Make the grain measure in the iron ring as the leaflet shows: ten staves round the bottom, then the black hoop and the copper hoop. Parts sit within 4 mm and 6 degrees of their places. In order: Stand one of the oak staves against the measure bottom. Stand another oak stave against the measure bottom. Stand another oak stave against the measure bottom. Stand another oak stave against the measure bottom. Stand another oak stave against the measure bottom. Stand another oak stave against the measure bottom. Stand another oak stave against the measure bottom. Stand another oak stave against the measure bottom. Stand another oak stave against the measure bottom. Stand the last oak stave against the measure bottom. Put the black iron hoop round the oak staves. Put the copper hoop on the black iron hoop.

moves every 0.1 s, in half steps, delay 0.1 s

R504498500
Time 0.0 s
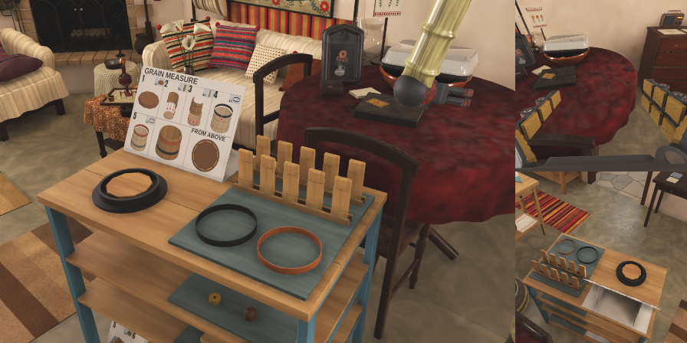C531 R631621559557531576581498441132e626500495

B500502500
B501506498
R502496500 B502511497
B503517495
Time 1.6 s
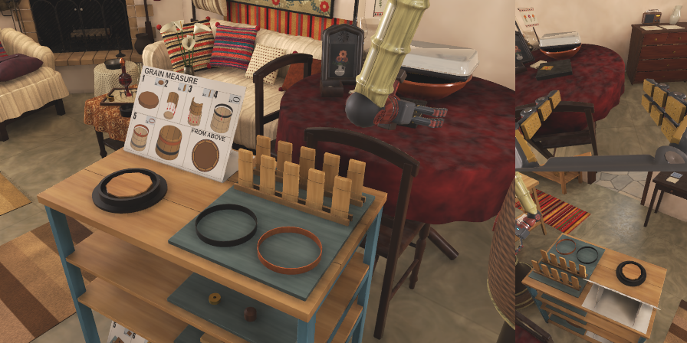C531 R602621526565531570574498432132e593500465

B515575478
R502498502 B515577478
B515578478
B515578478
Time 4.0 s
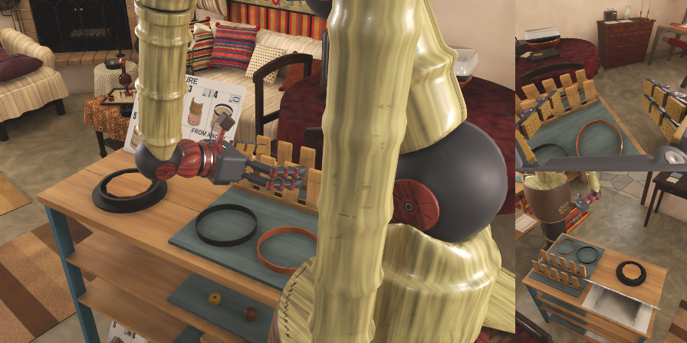C531 R515621460582531549552498415132e488500403

B502505496
B504509491
B506515485
B509521480
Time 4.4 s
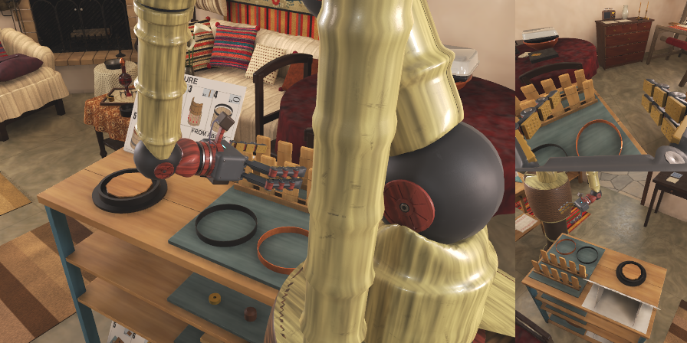C531 R515621460582531547550498414132e486500403

B512527474
B515533469
B517538463
B520543459
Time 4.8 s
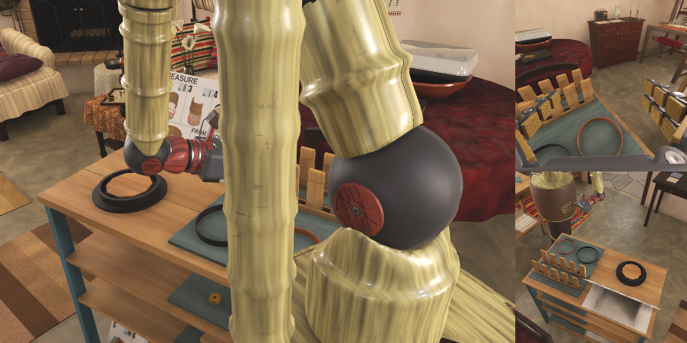C531 R511621460586531541544498410132e479500405

B522547454
B524552450
B526556446
B528560443
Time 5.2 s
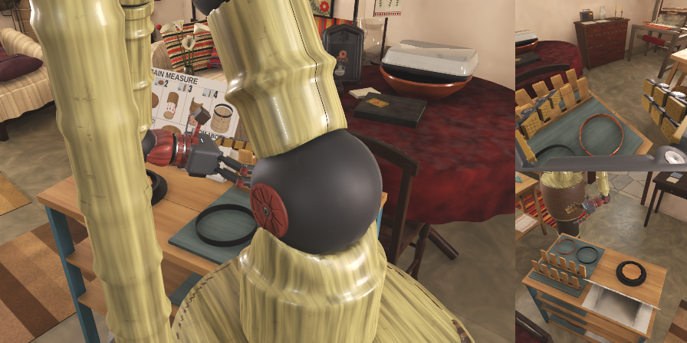C531 R506621461590531530532498405132e467500411

B530563439
B531565436
B533568434
B534570433
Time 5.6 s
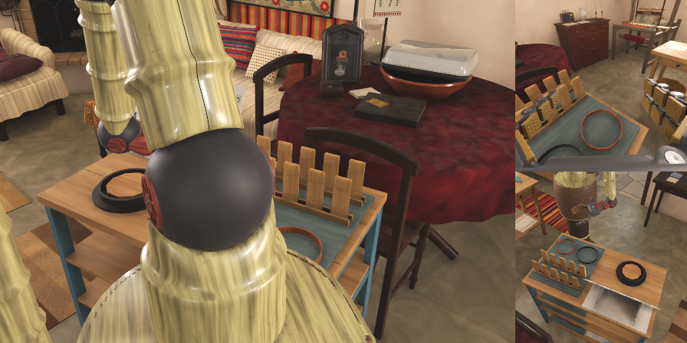C531 R499621463594531514515498401132e453500420

B534571432
B535571431
B535572430
B535572430
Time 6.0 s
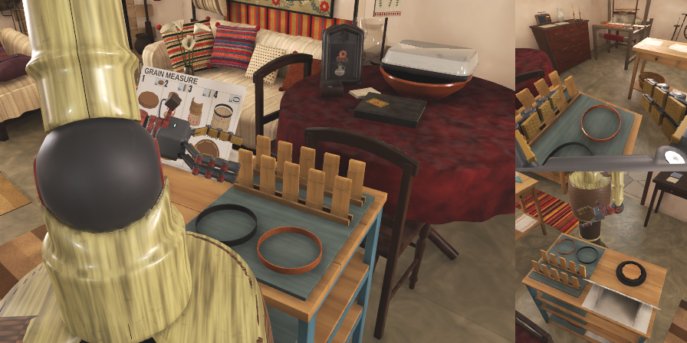C531 R492621467595531496496498400132e438500433

B534571430
B534570431
B534569433
B533567435
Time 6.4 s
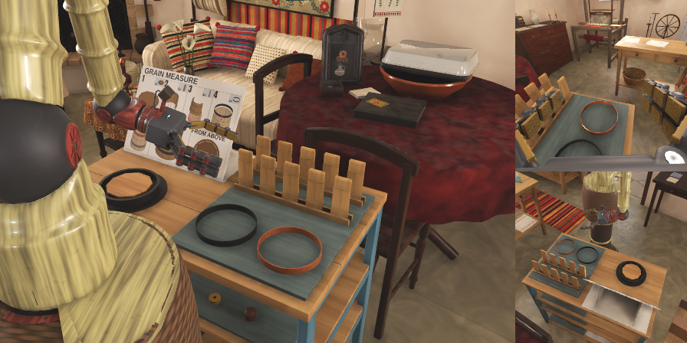C531 R486621472592531477477498403132e427500449

B531565438
B529562441
B527558444
B525554447
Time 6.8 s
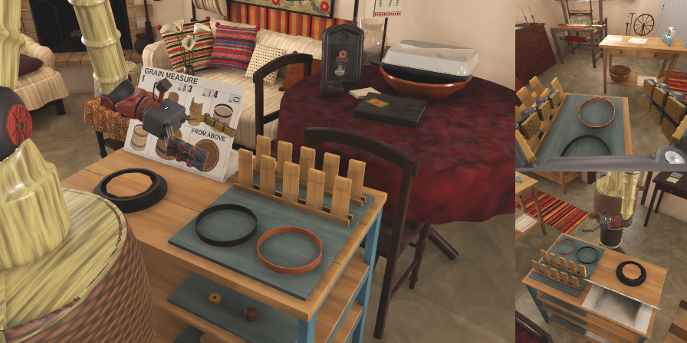C531 R480621478587531462460498408132e419500466

B523550451
B521546456
B519542461
B517537465
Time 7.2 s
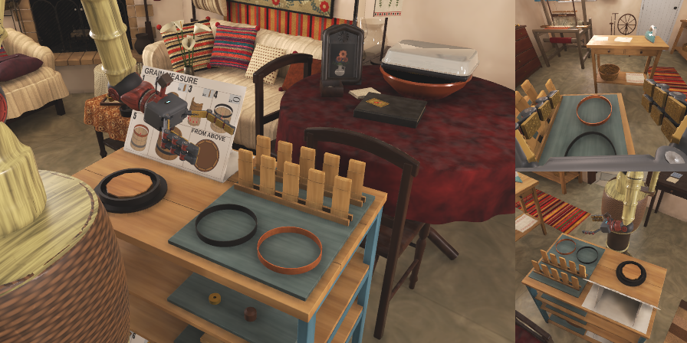C531 R478621482581531451449498414132e415500479

B514531470
B511525476
B508519482
B506513487
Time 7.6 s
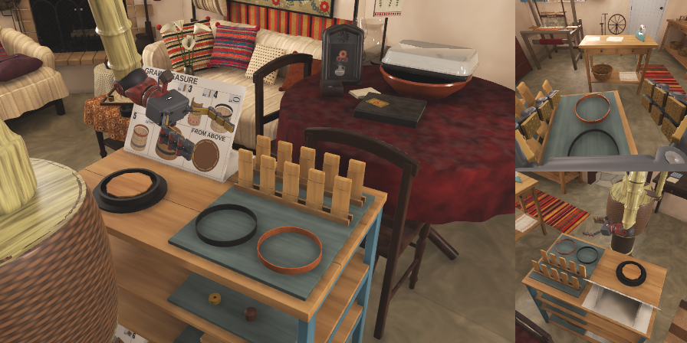C531 R476621485577531444442498419132e413500488

B503507493
hold
hold
hold
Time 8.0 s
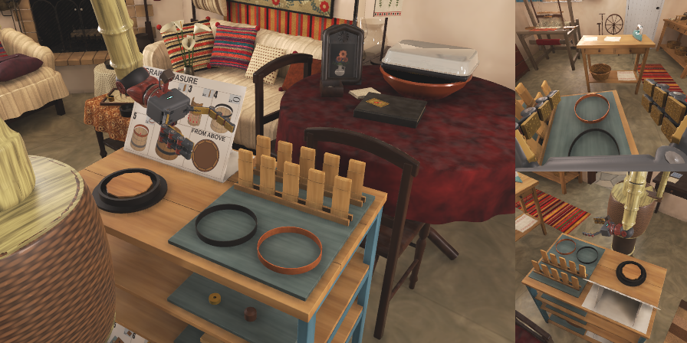C531 R476621486576531443440498420132e413500490

hold
hold
R505500518504500506460
R510502538511498514460
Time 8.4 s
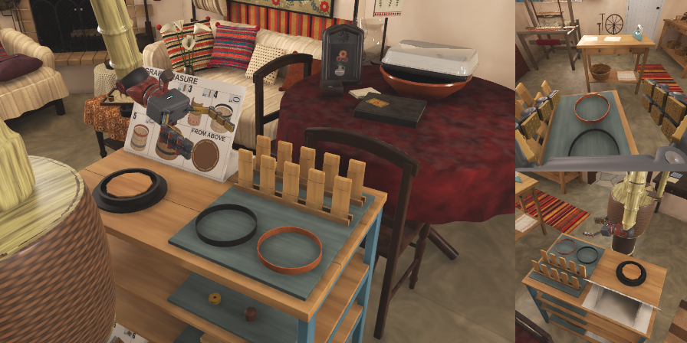C531 R476621486576531443440498420132e413500491

R517506569517496523460
R520512589519496529500
R523514605524496533500
R523516607526494533460
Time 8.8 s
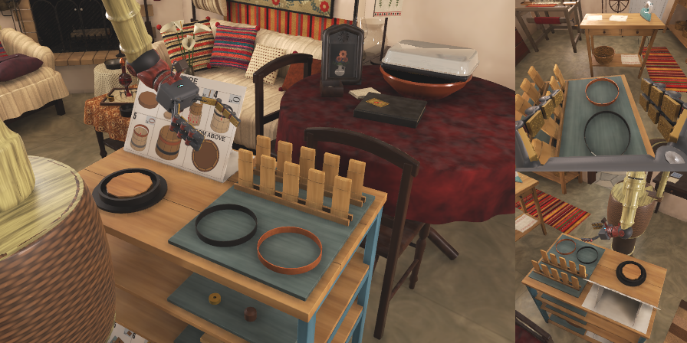C531 R479623501570549448442497419123e414497489

R525518605526494533460
R527524601526494535460
R529530601526494535460
R528536597526494533460
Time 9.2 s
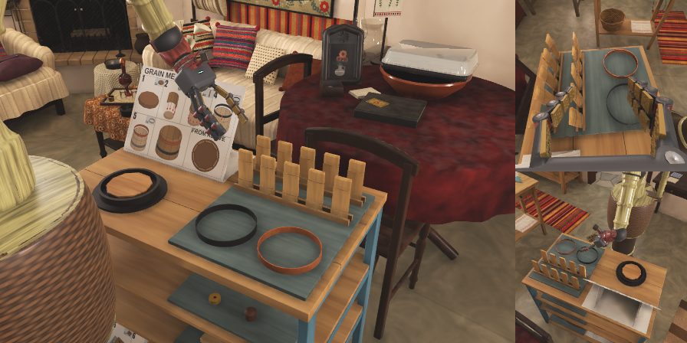C531 R484628523558571460445498417087e418496489

R528542581524494533460
R525542561524494533460
R520534537521496527468
R513522517517496519500
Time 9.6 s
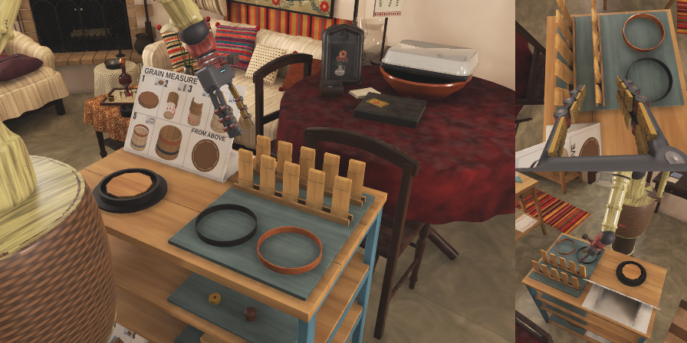C531 R489637539541587473448498415051e427500491

R504510504
R500502498504498504500
hold
hold
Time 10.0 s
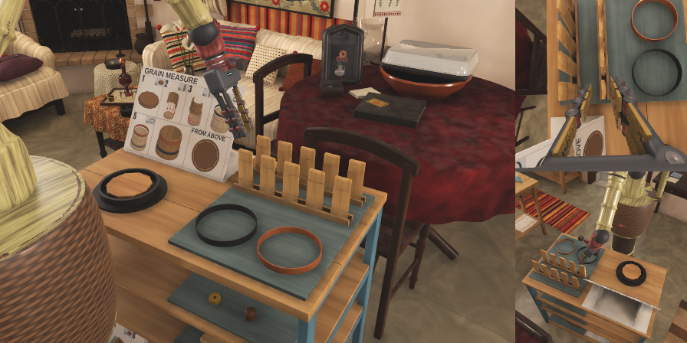C531 R490639540535591479449500414032e430500490

hold
hold
R502496494
R502494492
hold
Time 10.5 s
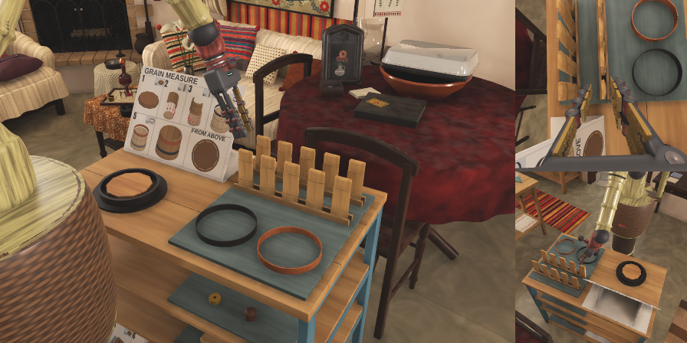C531 R490640540535591479449500414032e430500490

hold
hold
R500510496
R500526496
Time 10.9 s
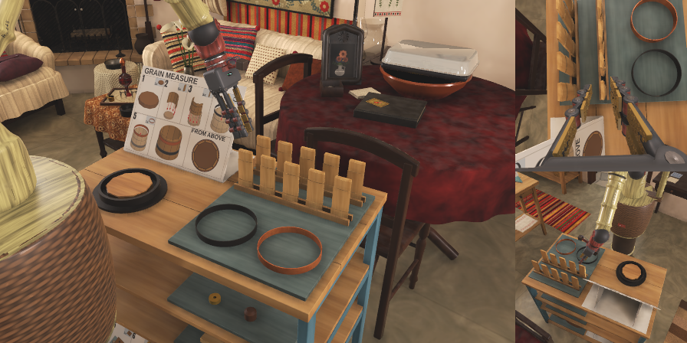C531 R490639540535591479449500414032e430500489

R500550494
R500564496500498502500
R500568494
R500556494500500500488
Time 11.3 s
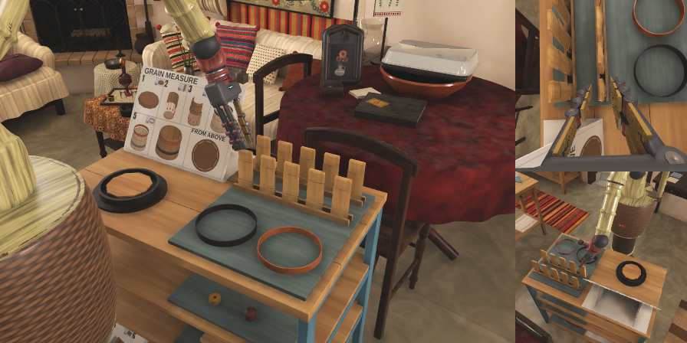C531 R490650539535591479450499414032e432506492

R500538494
R500522496
R500508496
hold
